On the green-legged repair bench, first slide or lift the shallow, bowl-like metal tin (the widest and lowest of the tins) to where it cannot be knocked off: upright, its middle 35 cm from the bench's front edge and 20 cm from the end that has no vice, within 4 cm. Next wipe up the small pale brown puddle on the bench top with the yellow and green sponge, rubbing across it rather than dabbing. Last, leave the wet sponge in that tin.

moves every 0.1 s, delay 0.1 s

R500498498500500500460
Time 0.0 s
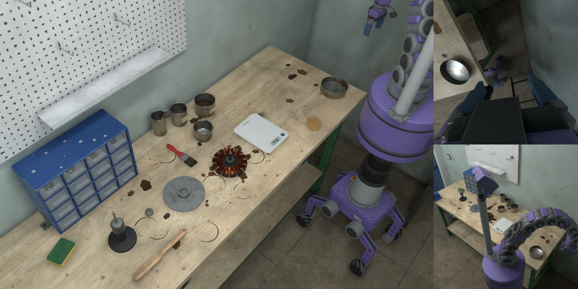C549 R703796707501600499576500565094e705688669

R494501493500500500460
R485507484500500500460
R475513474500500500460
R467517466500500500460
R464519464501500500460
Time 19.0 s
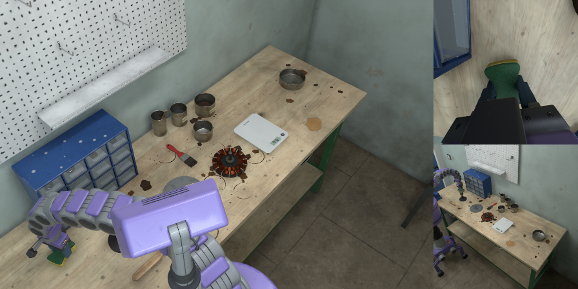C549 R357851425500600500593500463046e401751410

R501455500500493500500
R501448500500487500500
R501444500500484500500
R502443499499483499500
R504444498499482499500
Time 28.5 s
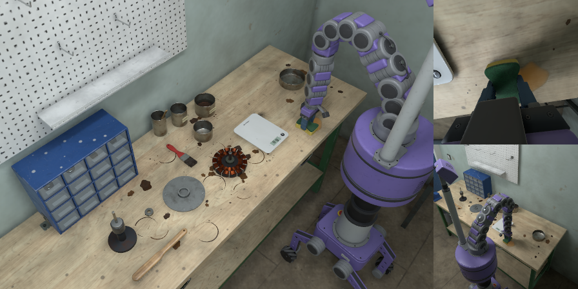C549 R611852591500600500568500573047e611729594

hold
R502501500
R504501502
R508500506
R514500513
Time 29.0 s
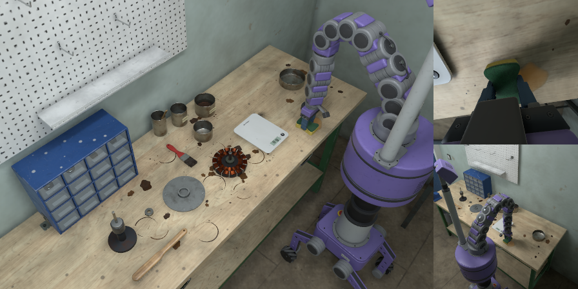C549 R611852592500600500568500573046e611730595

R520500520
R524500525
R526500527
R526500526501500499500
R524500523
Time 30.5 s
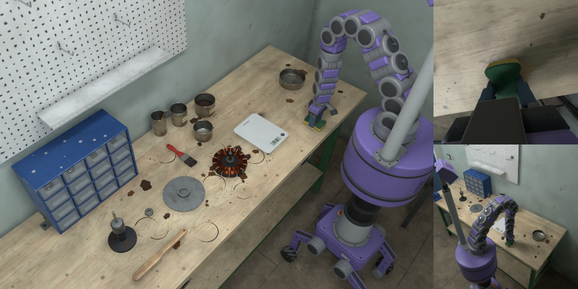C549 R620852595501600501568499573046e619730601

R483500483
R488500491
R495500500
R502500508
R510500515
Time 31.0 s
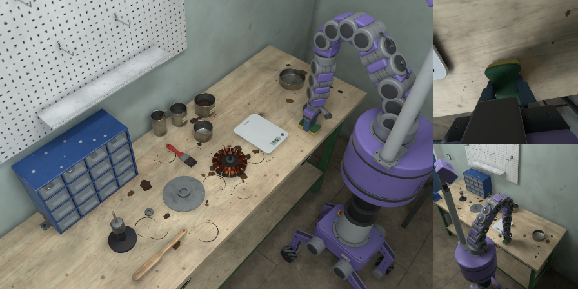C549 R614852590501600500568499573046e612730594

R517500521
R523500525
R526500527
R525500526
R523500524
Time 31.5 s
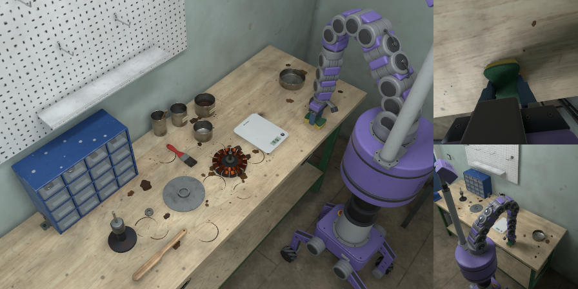C549 R624852601500600500568500573046e622730604

R518500518
R513501511
R507501505
hold
hold
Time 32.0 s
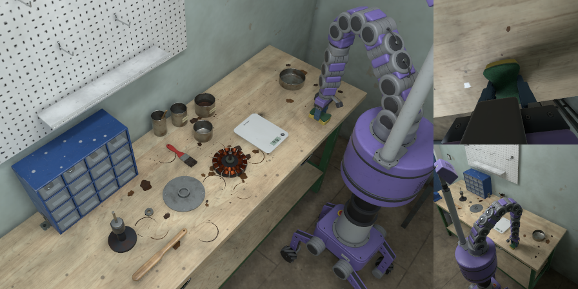C549 R630852608500600500568500573046e630730610

R502500500
R502498500
R502486500
R501473501
R498461507
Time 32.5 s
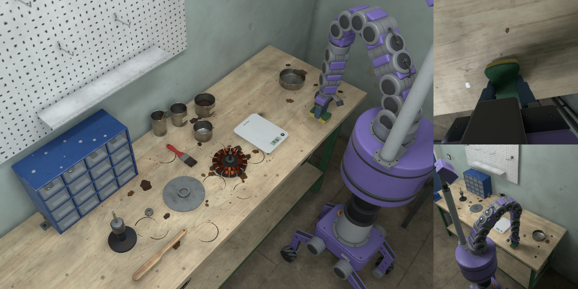C549 R630848608500600500568500573046e630727609

R494457517
R489469533
R484485545500500500500
R481494552
R482497553
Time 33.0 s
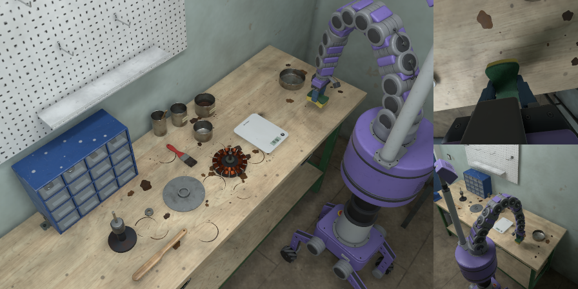C549 R624834624501600500568499573046e627714606

R483498552
R482498552
R482498551
R483499551501500502500
R482498551
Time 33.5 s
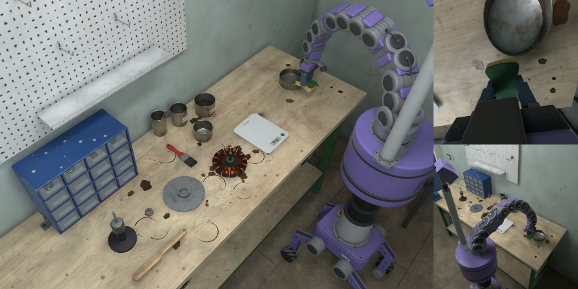C549 R615834652502600500568499573046e625721618

R482498550
R485499546e505526531
R489501539
R494507524
R497510511
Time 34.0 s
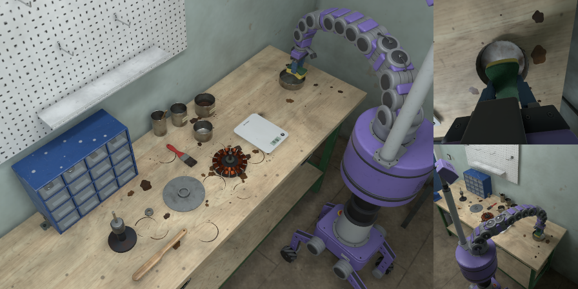C549 R607834676500600499568500573046e629734634

R499506503
hold
hold
hold
R500499499
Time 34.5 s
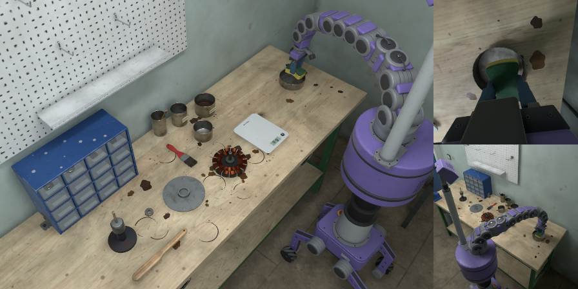C549 R606837678500600500568500573046e629739636

R499499499
R498499498
hold
hold
hold
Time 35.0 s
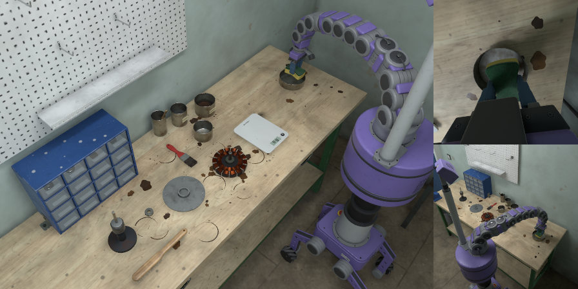C549 R605837678500600500568500573046e629739636

R494506495
R489514493
R492520494
R498523497
R500519499
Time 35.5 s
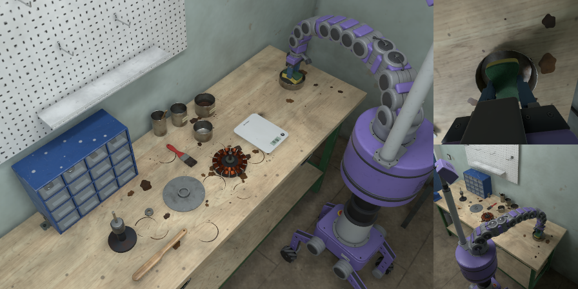C549 R603845676500600500568500573046e627744636

R500514500
R500507500
hold
hold
R500499499500500500526
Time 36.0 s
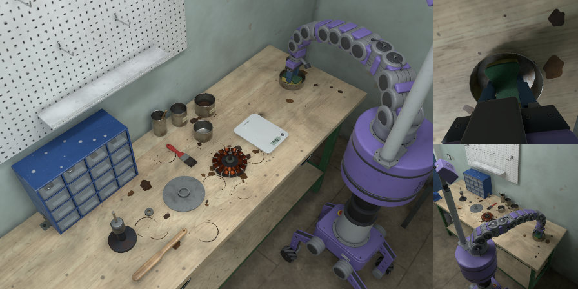C549 R603850677500600500568500573046e627750637

hold
R500499499
hold
hold
hold
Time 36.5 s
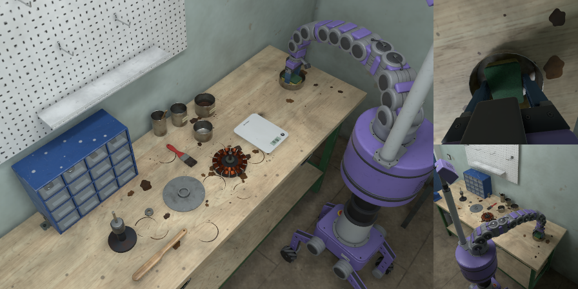C549 R603850677500600500568500573072e627750637

R500491499
R500479498
R500465498
R500454497
R502448493
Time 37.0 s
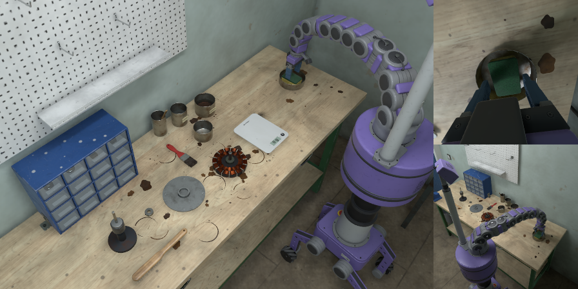C549 R603840677499600501568500573072e627743635

R505449486
R509452479
R513458470
R515465466
R514472468
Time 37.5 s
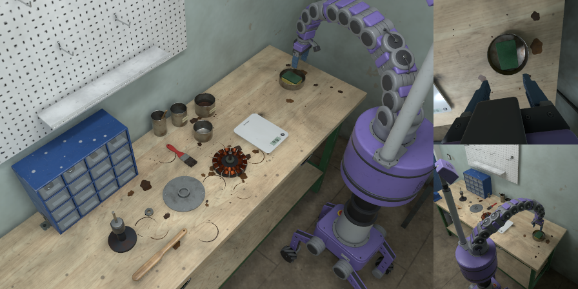C549 R607816667499600501568500573072e628718626

R512479473
R509485480
R505491488
R502496494
hold
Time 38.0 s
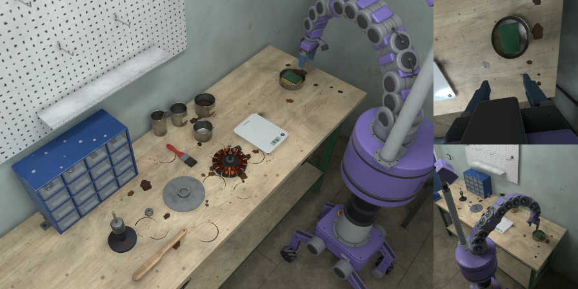C549 R612808656500600500568500573072e629705616

hold
hold
hold
hold
R501498498
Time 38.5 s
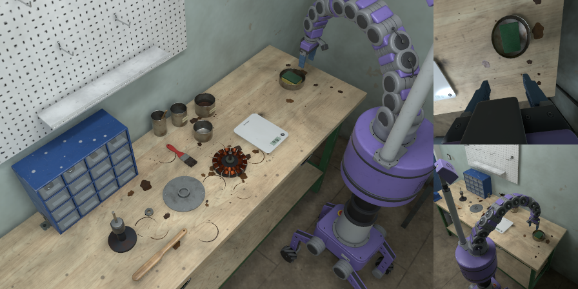C549 R612808656500600500568500573072e629704616

hold
R501498499
hold
hold
hold
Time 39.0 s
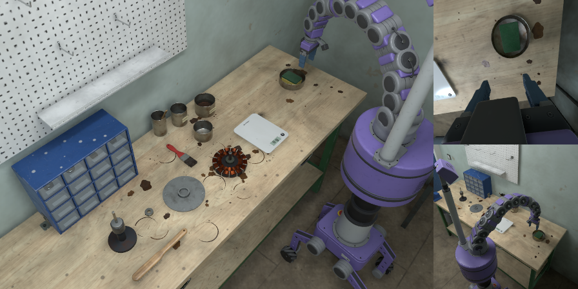C549 R612808656500600500568500573072e629704616

hold
hold
hold
hold
hold
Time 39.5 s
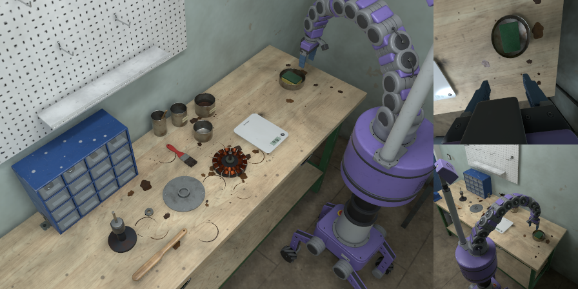C549 R612808656500600500568500573072e629704616

hold
hold
hold
hold
hold
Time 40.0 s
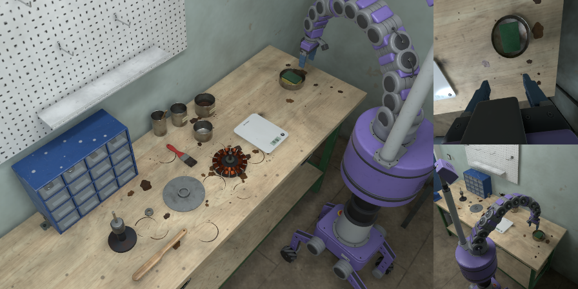C549 R612808656500600500568500573072e629704616

hold
hold
hold
hold
hold
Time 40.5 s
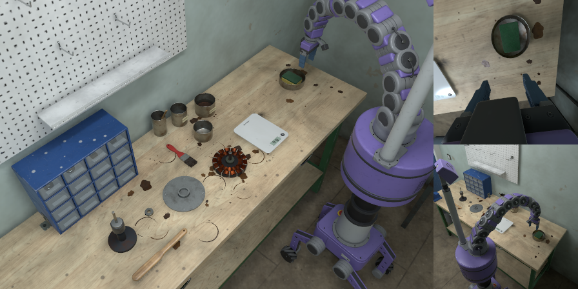C549 R612808656500600500568500573072e629704616

done
